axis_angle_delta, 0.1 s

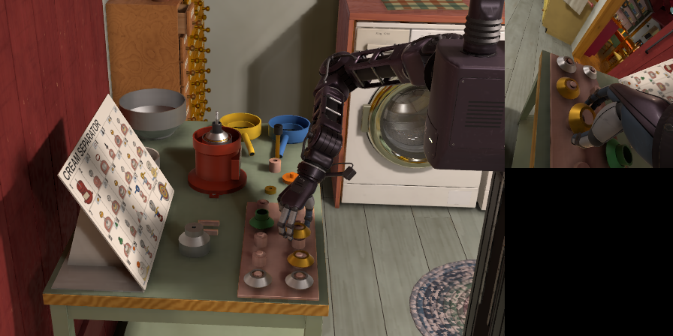R 374 -38 41, 1 1 -100, 64 76 1, 52, tips 13 7 105, 20 72 106, 5 71 105, -8 33 49, -18 33 44. Base. Camera 418 1341 892, 4 -89 -45, -100 -5 2

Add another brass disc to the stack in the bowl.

position: 1.9 -2.7 2.8; rotation: 0.03 0.02 -1.00 2.0; gripper: 3.8; thumb: 0.1 1.0 0.0; index: 0.0 -0.5 0.0; middle: 0.0 -0.4 0.0; ring: 0.0 0.1 -0.1; little: 0.0 0.1 -0.1
base: 0.0 0.0 0.0
